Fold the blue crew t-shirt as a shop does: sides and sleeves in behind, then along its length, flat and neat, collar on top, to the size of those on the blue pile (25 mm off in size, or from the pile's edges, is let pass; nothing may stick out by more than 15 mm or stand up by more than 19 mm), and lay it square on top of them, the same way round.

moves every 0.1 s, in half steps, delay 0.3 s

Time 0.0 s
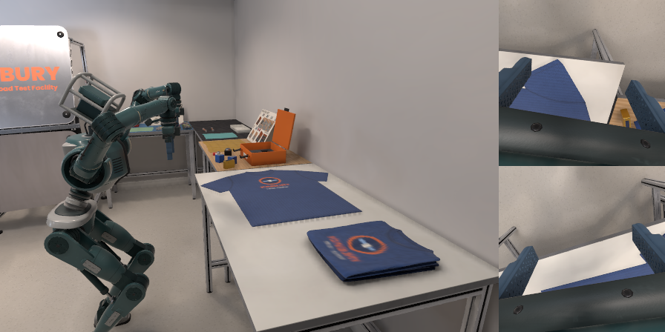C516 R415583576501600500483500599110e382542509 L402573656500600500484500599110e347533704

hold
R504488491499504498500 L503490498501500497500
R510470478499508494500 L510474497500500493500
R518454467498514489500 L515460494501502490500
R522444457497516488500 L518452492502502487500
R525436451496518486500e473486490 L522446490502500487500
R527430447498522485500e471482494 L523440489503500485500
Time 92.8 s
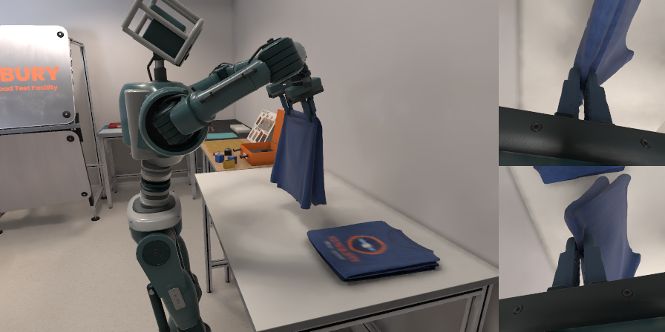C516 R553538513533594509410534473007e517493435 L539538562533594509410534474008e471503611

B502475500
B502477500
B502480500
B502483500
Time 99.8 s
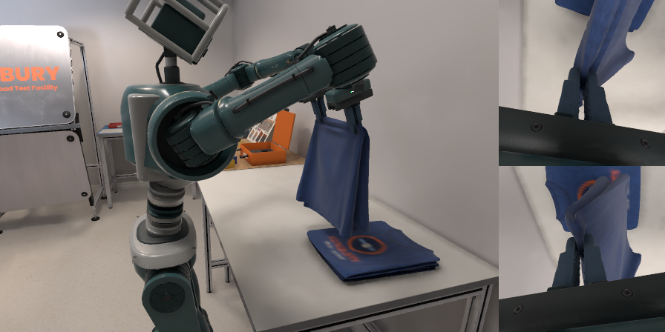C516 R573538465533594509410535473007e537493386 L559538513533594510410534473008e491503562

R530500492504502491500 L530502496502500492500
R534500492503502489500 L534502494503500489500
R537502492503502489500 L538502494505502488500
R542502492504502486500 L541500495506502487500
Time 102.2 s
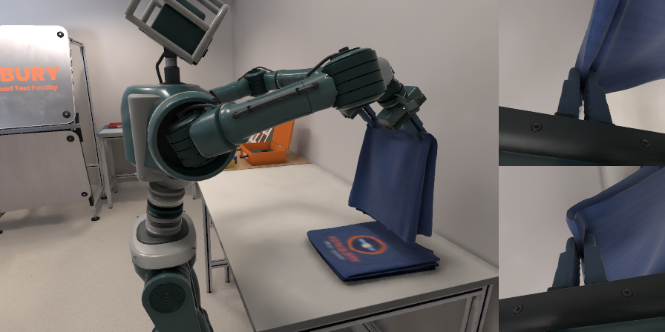C516 R614539457569570519433572482007e540502380 L600539506569570518432571482008e505508544

hold
hold
hold
hold
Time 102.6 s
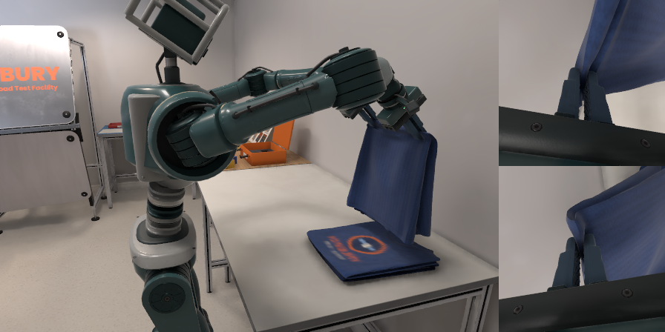C516 R614539457569570519433572482007e540502380 L600539506569570518433572482008e505508544

hold
hold
hold
hold
hold
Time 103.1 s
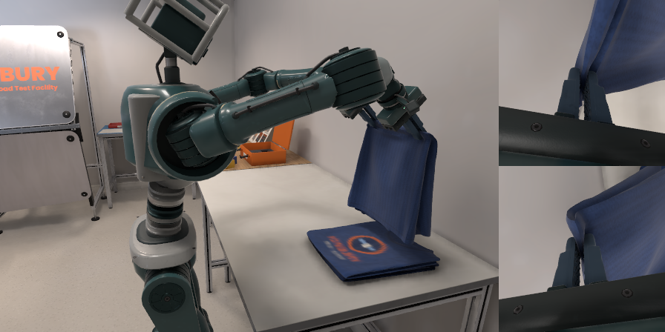C516 R614539457569570519433572482007e540502380 L600539506569570518433572482008e505508544

R521500504501500495500 L520500507503500494500
R543500510504500486500 L542500513504500486500
R551502512504502484500 L550504515505500485500
R551504512504502484500 L547504514505500485500
R546502512504500484500 L545502513504500484500
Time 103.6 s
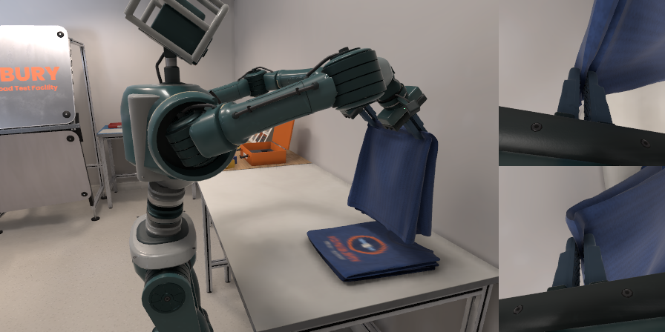C516 R615539457570569519434573482007e540503381 L602539507571568519434573482008e505508544

R545504511503500485500e509512520 L543502514504500484500
R543504510504500486500e508508521 L542504513505500485500
R541506511504500486500 L542504513505500485500
R540506509504500486500 L538506510504500486500
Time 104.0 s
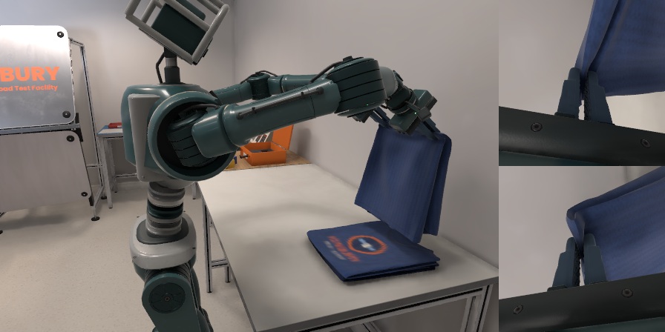C516 R625540460577560521442580485007e543506385 L612540509577560520442580484008e508512540

R537506508504500486500 L537506511505500488500
R535506508504500486500 L534506510505500488500
R534506506503502489500 L531508510503500489500
R532508507503502489500 L528508509503500489500
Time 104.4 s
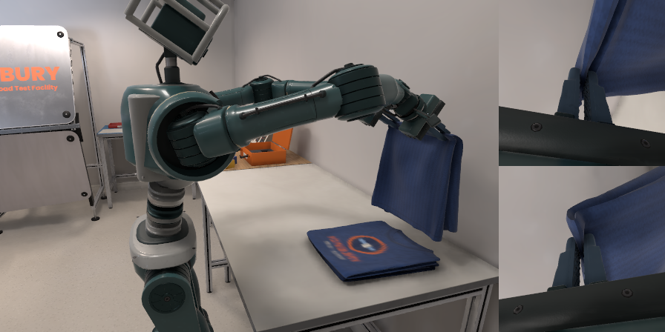C516 R634541463583552523450586486007e544509390 L621541512583551522451586487008e510515536

R529508506503500489500 L527508510503498489500
R526508506502500492500 L526508508502498492500
R525508504502500492500 L525508507502500492500
R524510505501500490500 L522510506504500491500
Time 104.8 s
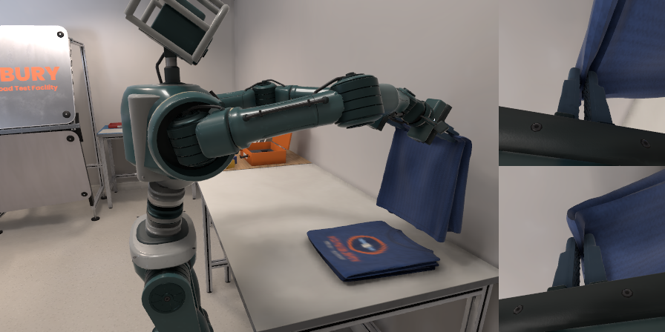C516 R641542465586544523457590489007e546512394 L628542514587544523457590489008e512519532

R521512504502502492500 L521512509502500492500
R521516504502502492500 L520514507502500492500
R521518504502500492500e505532513 L517518506502500492500
R518520503502500492500e505538509 L516522504503500494500
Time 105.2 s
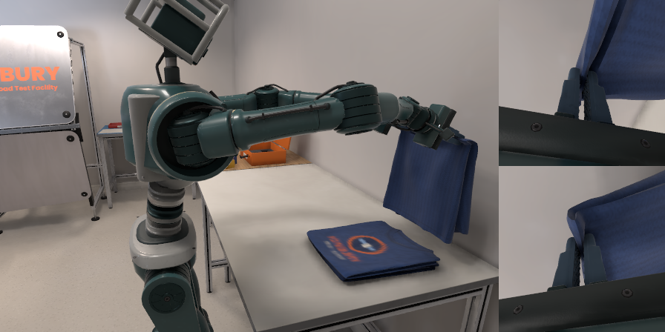C516 R647545466589539524463592489007e547516397 L634545515589539524463592490008e514523527

R514520501 L515522505501500495500
R512522500502500496500 L511522503501500495500
R507520500e501528502 L506520503
R499522498e502528496 L498520501500498500500
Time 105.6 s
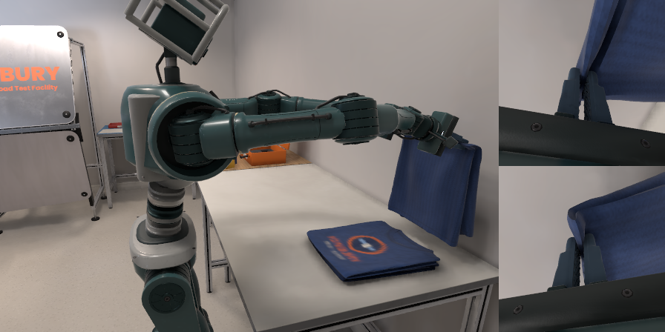C516 R651549468591534525467594491007e548522400 L638549517591534524467594491008e515527522

R493520495498502501500e500516493 L490520499499498503500
R484520493499502505500e501516486 L485522497500500507500
R480520493498500508500 L480520498499500510500
R476520491496500509500 L475518493497500511500
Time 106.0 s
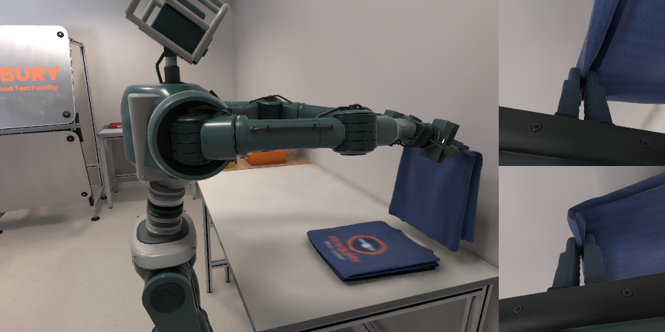C516 R652553468591533525468594492007e549528401 L639553517591532524469595491008e515530519

R473520490497500511500 L473520493497498511500
R472518491497500511500 L472520496496498509500
R471518489497502511500 L471520494497500511500
R468518489497502511500 L468520493497500511500
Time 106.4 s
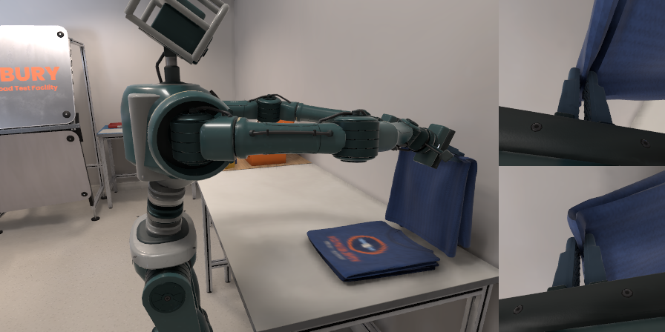C516 R647559467589539524462592489007e548530396 L634558516589539524462592490007e514529527

R465518488497500511500 L464518491497500511500
R462518487497500511500 L462520490496500514500
R461518488496500514500 L460520491496498514500
R458520487496500514500 L458520492498498513500
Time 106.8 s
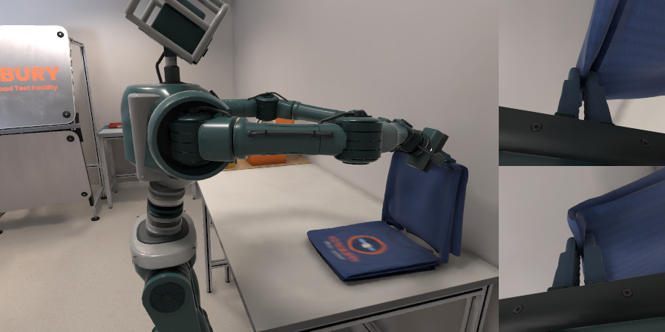C516 R641562465586546523456589488007e548529393 L628562514586546523456589488007e513528532

R458518487495500512500 L457520490498500513500
R458520487496500514500 L459518489495500512500
R458520487498500513500 L459518489495498512500
R460520486497502511500e494486482 L459520489498498513500
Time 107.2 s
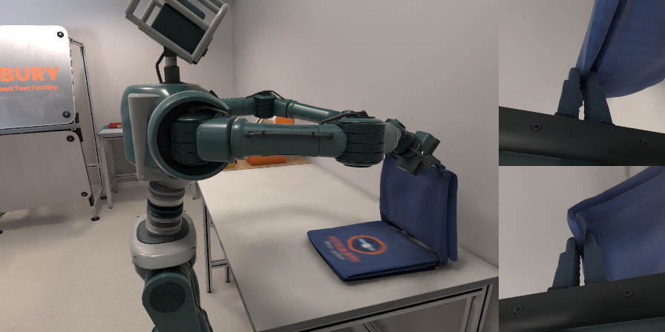C516 R633566463581554522448584486007e547529387 L620567512581554522448584486007e511527538

R462522487497502511500 L462520490498500513500e491494517
R465520488497500511500 L464522491497500511500e494492513
R464522491497500511500 L465522492497500511500
R463524489497500511500 L465524492497500511500
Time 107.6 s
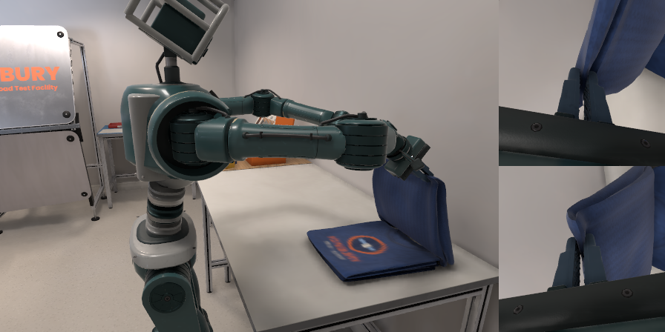C516 R624571460576561521441579484007e546528383 L611571509576561521441579484007e509526542

R466524490497500511500 L465522492499500510500
R468522489496500509500 L465524492499498510500
R468522489496500509500 L467524491498498508500
R466524490498500508500 L467524491496500509500
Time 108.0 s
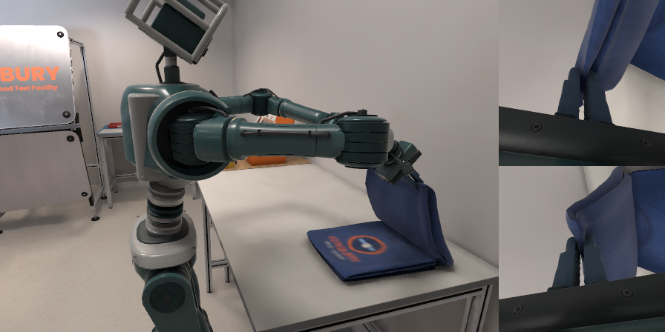C516 R617575458572567520435574483007e545527380 L604575507572567519435574483007e508526545

R467524491498502508500 L467524491499500510500
R469524490496502509500 L468522493498500508500
R469524490496500509500 L468524493498500508500
R469524490498500508500 L470524492498500508500
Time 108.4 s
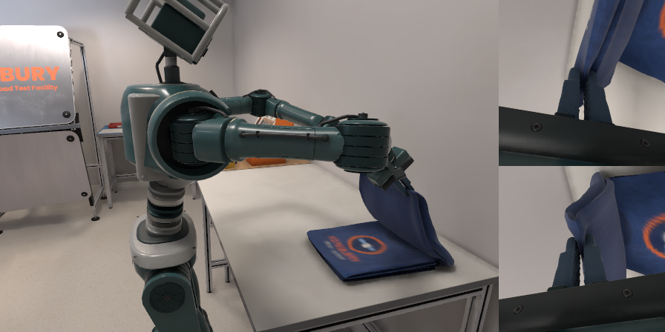C516 R609580456567572519431570481007e544529377 L596580505567572518431569481007e507527547

R469524490498500508500 L470524492498500508500
R469524490498500508500 L470524492500498507500
R472524491500500507500e497498490 L473524493500498507500
R483514494e499496498 L484514496
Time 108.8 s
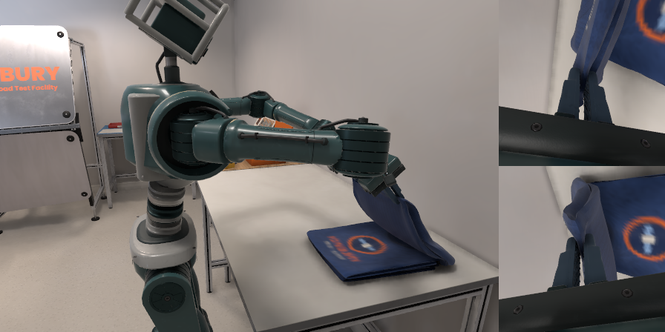C516 R603586454563576517427565480007e544530375 L590586503563576516427565480007e506528549

Re500498500 L493504500
R500500500498500501500
L501500502
hold
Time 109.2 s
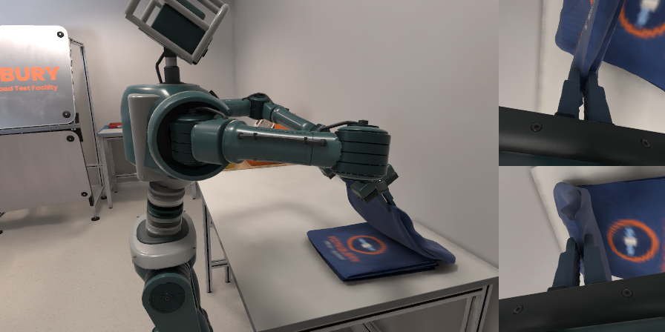C516 R597590452559579517424562480007e543531373 L584590502559579516424561479007e506530550

hold
hold
hold
hold
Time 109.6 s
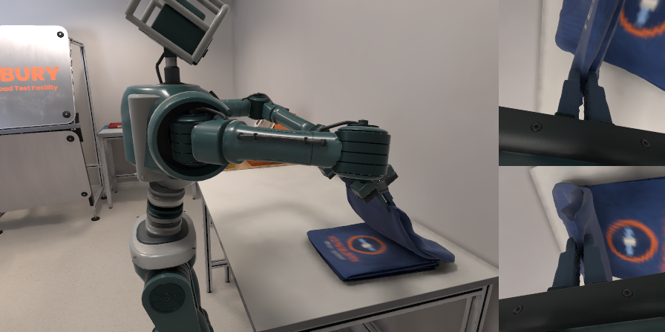C516 R597590453559579516424561479007e543531373 L584590502559579516424561479007e506530550

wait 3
R488510495499500503500 L487510498499500503500
R477522492 L476522495
R473526490499500505500 L473528493500500504500
R474526492 L474526492499500505500
R474526492499502505500 L475526493499500505500
R474526492 L474526494500500504500
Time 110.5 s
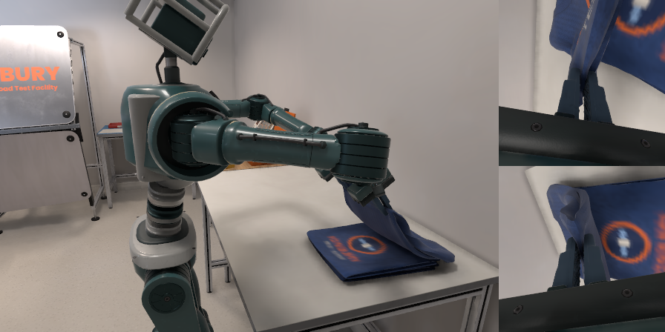C516 R594594451557580516423560479007e542532372 L580594501558580516423560479007e505532550

R475526493498500504500e494526490 L475526493500500504500
R477526492498500504500e493528488 L475526493
R477526492499500505500 L476526495498500504500
R478524494e493522492 L479526496499500505500
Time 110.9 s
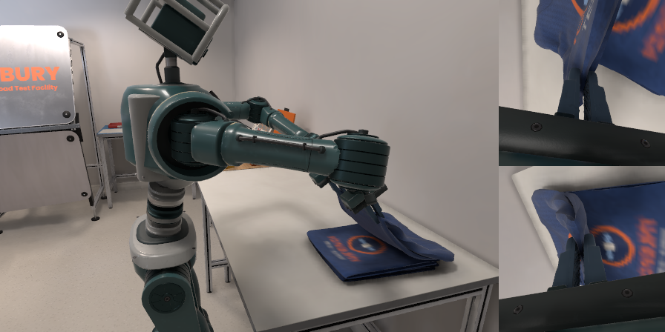C516 R589599450556582515421558479007e542534371 L576599499556582515421558479007e505533551

R480526493499500503500e492530493 L479526496
R479526491499500503500e493524495 L478526494500500504500
R480524493498500504500e495516496 L481526495
R480524493499500505500e494522497 L481526495499498503500
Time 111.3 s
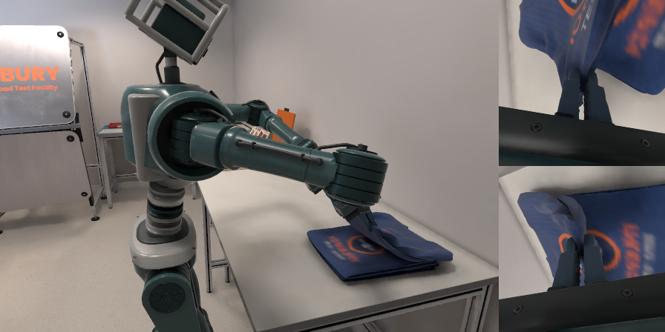C516 R584604449553583514419555478007e541540369 L571604498553584514419555478007e504536552

R481526495e491526492 L481526495499500503500
R483526494499500503500e492524493 L481526495499500503500
R483524494499500503500 L482526497500500504500
R483524494499500503500e491522496 L482526497500500504500
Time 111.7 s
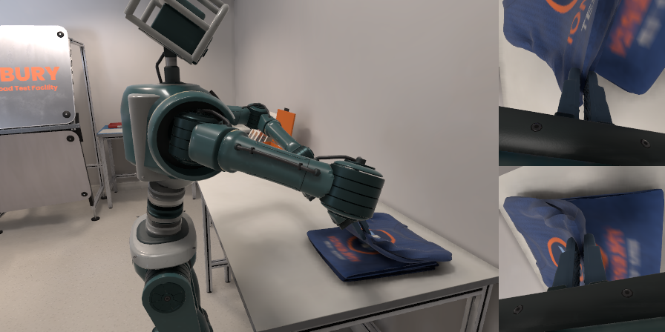C516 R579611447551585514418553478007e538546367 L566611496551585514418553478007e504540551

R483526494499500503500e488528495 L482526497499500503500
R483526494498500504500e491524496 L482526497499500503500
R484526496e495516499 L484526496
R484526496499500503500 L484526496499500503500
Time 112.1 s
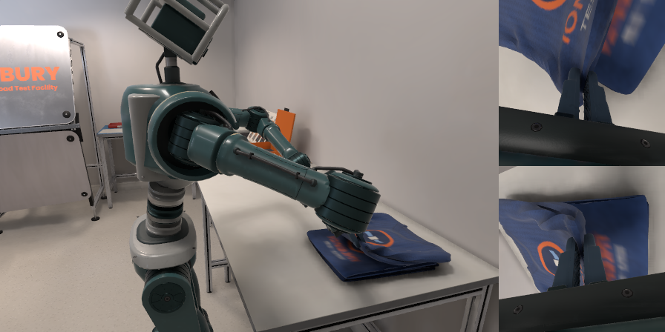C516 R576616446549586514417551478007e536551366 L562616495549586513417551478007e504543551

R484526496e491518496 L485526497499500503500
R485524495499500503500e486526496 L485526497499500503500
R486524496e489522497 L486526496499500503500
R488524495499500503500e493516500 L487522498
